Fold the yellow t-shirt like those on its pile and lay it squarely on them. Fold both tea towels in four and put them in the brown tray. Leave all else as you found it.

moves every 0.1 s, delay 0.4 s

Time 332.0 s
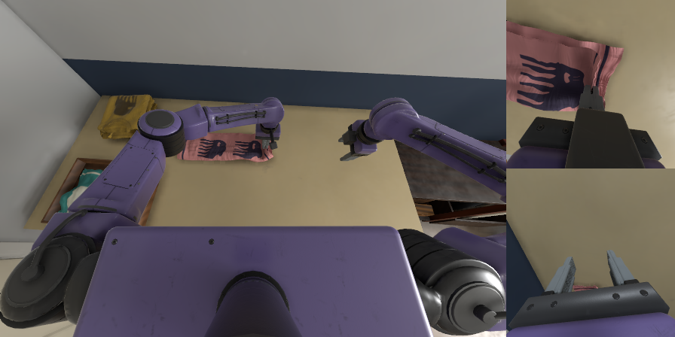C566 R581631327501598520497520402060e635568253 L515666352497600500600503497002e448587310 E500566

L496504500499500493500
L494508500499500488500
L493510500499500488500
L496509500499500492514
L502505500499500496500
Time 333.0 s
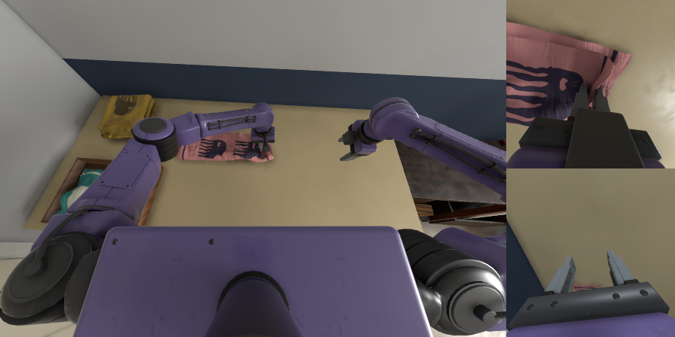C566 R581631328501598520497520402060e635568253 L514670352510600499599490497029e441589310 E500566

L502505499501500510500
L501505499501500510500
L501504500501500508497
L501504500500500504490
L499504500
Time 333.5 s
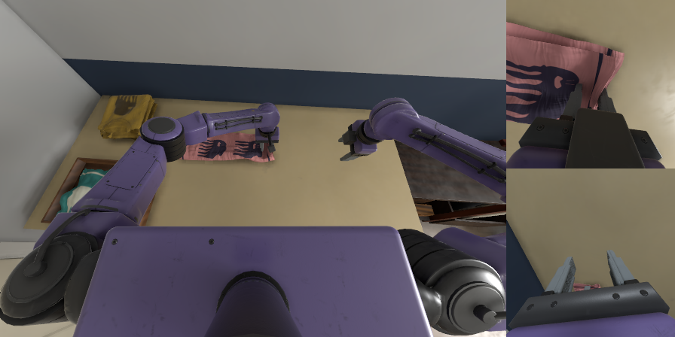C566 R581631328501598520497520402060e635568253 L517670352503600500600497497031e448588310 E500566

L497504500500500501506e499505499
L496504500
L496504500500500501496
L495504500500500502500
L495504500500500503495
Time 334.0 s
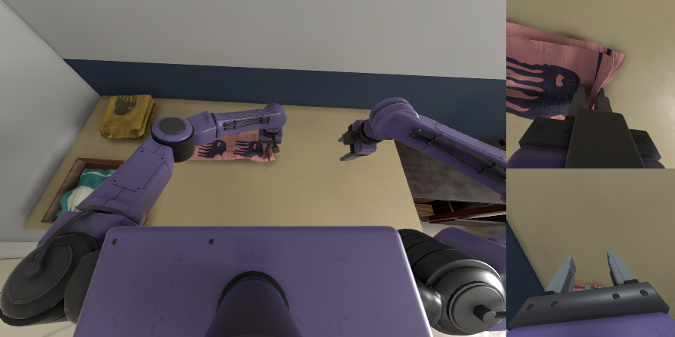C566 R581631328501598520497520402060e634568253 L517670353496600501600504497021e452588310 E500566

L494504500
L495504500500500503496
L495504500500500503500
L495504500500500503496
L494504501500500503500
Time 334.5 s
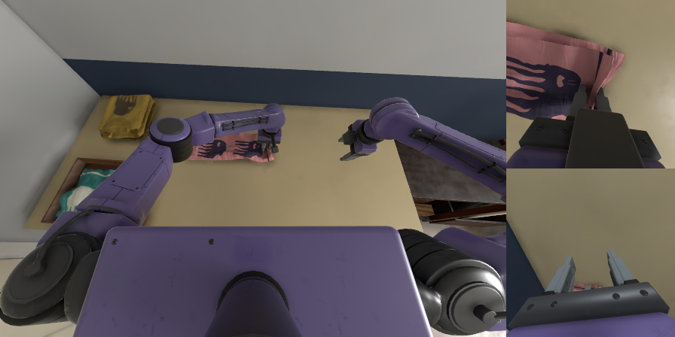C566 R581631328500598520497520402060e634568253 L516670352496600501600504497019e451588310 E500566

L494504501500500503494
L494504501500500503494
L496504500500500502495
hold
hold
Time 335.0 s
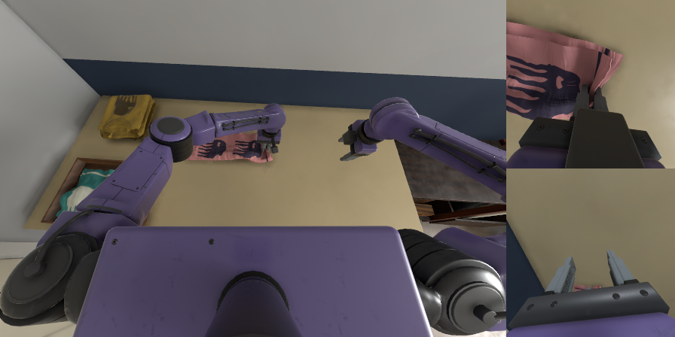C566 R581631328500598520497520402060e634568253 L515670352493600501600507496003e451588310 E500566

hold
L497502500
L497493500499500500500
L495481500499500498500
L493468501e480484506
L490462501e478481506
L492472500
